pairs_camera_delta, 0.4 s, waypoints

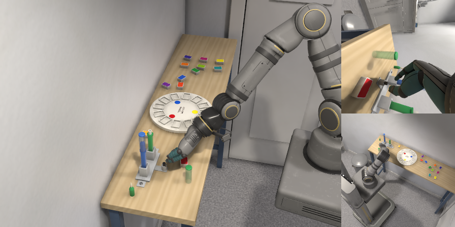R 1 125 1108, -62 44 65, -43 50 -75, 9, tips 13 24 104, 13 55 105, 5 37 62. Base. Camera 837, -1 -79 -61

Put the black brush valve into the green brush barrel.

position x=-18 y=+21 z=+17 rotation rx=+0.0 ry=-0.2 rz=-0.2 grip=-4 thumb thumb_x=+0 thumb_y=+4 thumb_z=+0 index index_x=+0 index_y=-3 index_z=+0 middle middle_x=+0 middle_y=+0 middle_z=+1 | base forward=+0 left=+0 turn_left=+0.0
